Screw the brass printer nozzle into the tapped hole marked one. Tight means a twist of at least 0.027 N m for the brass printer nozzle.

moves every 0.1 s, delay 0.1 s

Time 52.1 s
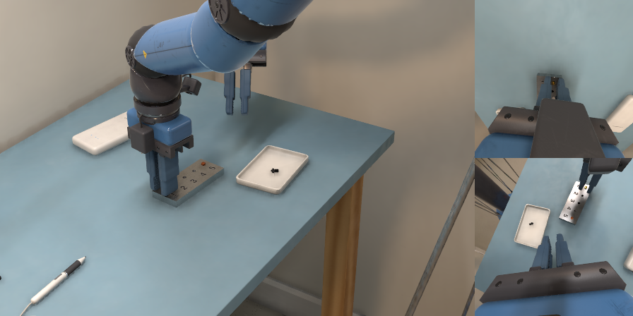C531 R502660545497582443400500506014e557579528 L473675511500600500424500565014e508575453

hold
hold
hold
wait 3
L501500500500523500500
L501500500500546500500
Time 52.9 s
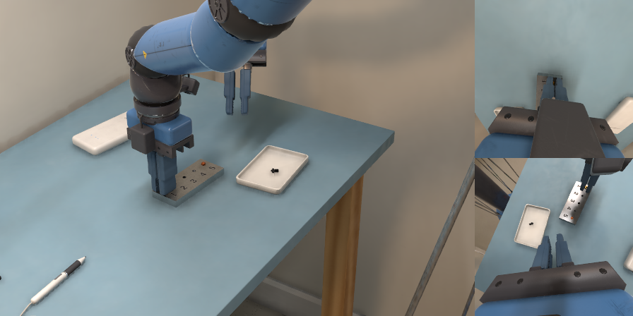C531 R502660545497582443400500506014e557579528 L473675512500600500427500568006e508575453

L501500500500554500500
L501500499500554500500
L501500499500554500500
L501500499500555500500
L501500500500555500500
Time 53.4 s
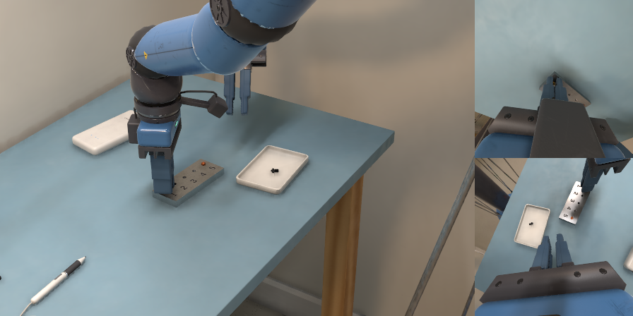C531 R502660545497582443400500506014e557579528 L473675511500600500531500595006e509576452

L500500500499554500500
L500500500499554500500
L500500500500555500500
L500500500500555500500
L500500500500554500500
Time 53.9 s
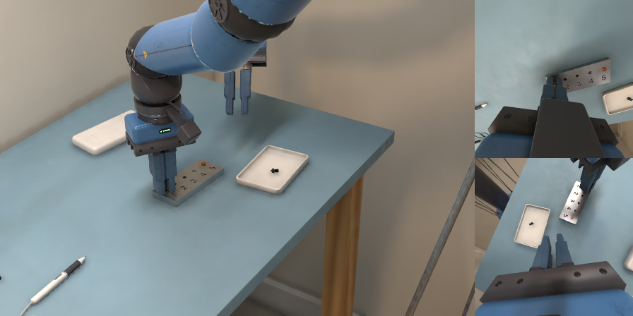C531 R502660545497582443400500506014e557579528 L473675512500600500598500520006e508575453

L500500500500554500500
L500500500500555500500
L500500500500555500500
L500500500500554500500
L500500500500554500500
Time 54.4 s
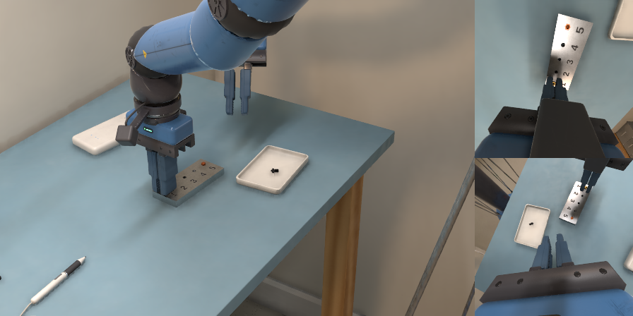C531 R502660545497582443400500506014e557579528 L473675511500600500567500426006e508574454

L500500500501555500500
L500500500501555500500
L500500500500551500510
L500500500500531500508
L500500500500510500500
